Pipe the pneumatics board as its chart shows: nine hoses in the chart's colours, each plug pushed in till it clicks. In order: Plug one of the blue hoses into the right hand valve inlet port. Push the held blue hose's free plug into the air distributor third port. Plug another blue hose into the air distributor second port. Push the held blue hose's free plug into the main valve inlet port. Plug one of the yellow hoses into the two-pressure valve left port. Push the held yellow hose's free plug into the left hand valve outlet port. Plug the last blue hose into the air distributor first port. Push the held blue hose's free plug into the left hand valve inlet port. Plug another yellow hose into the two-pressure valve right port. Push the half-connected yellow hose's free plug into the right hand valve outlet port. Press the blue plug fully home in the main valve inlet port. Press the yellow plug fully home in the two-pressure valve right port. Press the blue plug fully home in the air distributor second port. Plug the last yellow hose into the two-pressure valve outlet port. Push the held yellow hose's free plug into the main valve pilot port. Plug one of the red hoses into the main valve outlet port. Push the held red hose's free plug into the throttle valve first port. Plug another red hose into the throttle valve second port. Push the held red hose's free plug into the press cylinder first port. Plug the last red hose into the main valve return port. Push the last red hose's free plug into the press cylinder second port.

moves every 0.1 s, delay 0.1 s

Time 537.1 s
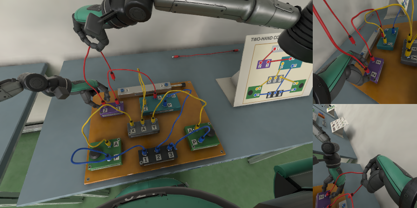C554 R452557344467593519417462541000t518539607i519552608m507545563r490543556l478542551e573526313 L446611334526596491444508417029t515475625i524430625m506430625r490459561l479460558e378546249 E489549

L499494501r500501503
L497489501l500500501
L496486502r500499501
R500500499500499500500 L493484505500501500500r500499501
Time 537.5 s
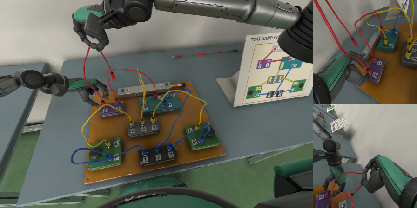C554 R452557344467593519417462541000t518539607i519552608m507545563r490543556l478542551e573526313 L445608335526596491444508417029t515475625i524431625m506431625r490461565l478461560e377546249 E489549

R499501498500498501500 L489483509499502500500r500499501
R495502496499493503500 L483483513499503500500
R491503493499488505500 L480484517499504500500r500500501
R488504491500486506500 L477484519499505500500
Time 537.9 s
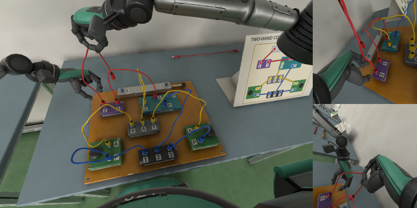C554 R450558342463592515415460534000t518539607i519552608m507545563r490543556l478542551e573527314 L439601340526596490441507419029t515475625i524431625m506431625r490460566l479461560e377544250 E489549

R486504489500484507500 L475484520499505500500
R486505489500484508500 L475484520499505500500
R487505490500484508500e492520502 L475484519499505500500
R487505490500484507500e488527501 L475484519499505501500e510493521
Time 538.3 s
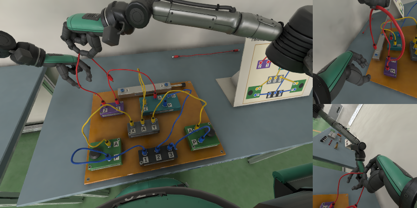C554 R444560337452587505414452514000t518539607i519552608m507545563r490543556l478542551e571533314 L429594349525596486435506424029t515475625i524431625m506431625r490460566l479461560e380544256 E489549

R486505490500483507500e483535500 L476485519498505501500
R486506489500483507500e480536498 L479487516498506501500
R486507489500483507500e477534496 L484493509498507500500
R485505489500483508500e474528495 L493498498498508500500
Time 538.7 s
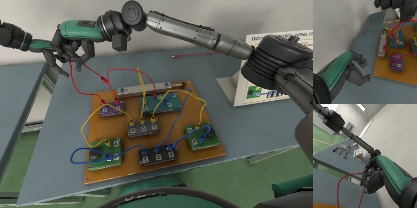C554 R437562331444582490418443493000t518539607i519552608m507545563r490543556l478542551e564545314 L419588356523596481429503430029t515475625i524431625m506431625r490460566l479461560e386541265 E489549

R485505488500483508500 L502505487498509501500
R485506488500483507500 L508510480498510501500
R486505489500484507500 L510511478498510501500
R488504491500487506500 L508509483498508500500
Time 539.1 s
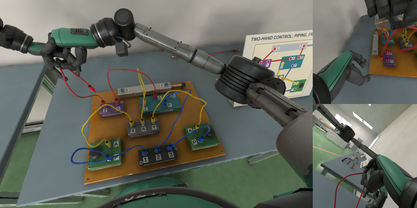C554 R430564326439575474430434473000t518539607i519552608m507545563r490543556l478542551e552556312 L420591350519595475420501441029t515475625i524431625m506431625r490460566l479461560e387542267 E489549

R492503494500491504500 L505506489498505500500
R496501497500495502500 L503503495
hold
L501499500500500500500
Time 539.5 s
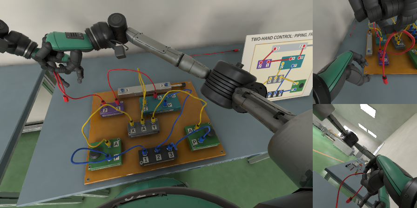C554 R427565323439572467437430465000t518539607i519552608m507545563r490543556l478542551e543559310 L422593345517595472416499446029t515475625i524431625m506431625r490460566l479461560e386543265 E489549

hold
hold
R500500499
hold
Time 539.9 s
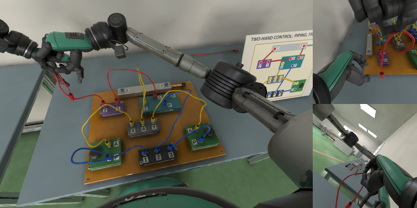C554 R427565323439572467437430465000t518539607i519552608m507545563r490543556l478542551e543559310 L422593346517595472416499446029t515475625i524431625m506431625r490460566l479461560e386543265 E489549

hold
hold
hold
hold
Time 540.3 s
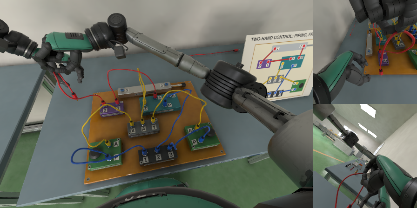C554 R427565323439572467437430466000t518539607i519552608m507545563r490543556l478542551e543559310 L422593346517595472416499446029t515475625i524431625m506431625r490460566l479461560e386543265 E489549

hold
hold
hold
hold
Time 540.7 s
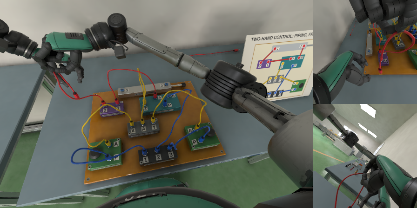C554 R427565323439572467437430466000t518539607i519552608m507545563r490543556l478542551e543559310 L422593346517595472416499446029t515475625i524431625m506431625r490460566l479461560e386543265 E489549

hold
hold
hold
hold
